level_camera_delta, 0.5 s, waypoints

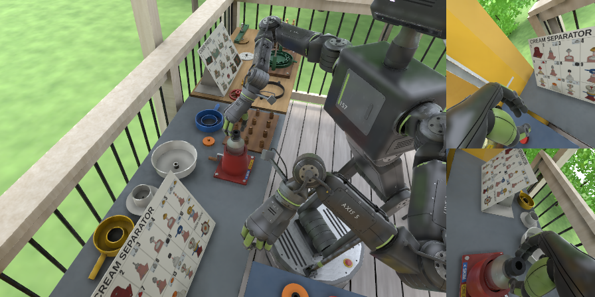R 48 745 811, 1 100 1, -82 1 -57, 38, tips 15 20 124, 24 73 125, 6 73 125, -10 40 64, -21 39 59. L 77 640 312, -4 100 -3, 79 5 61, 17, tips 15 -31 124, 24 -63 125, 6 -63 125, -10 -40 66, -21 -39 60. Base. Camera 964, -1 72 69, 100 1 0

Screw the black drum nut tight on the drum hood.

R498499500498418499501t500500500i500500500m500500500r500500501l500500500 L499500499t500500501i500501500m500500500r500500500l500500500 B500500500
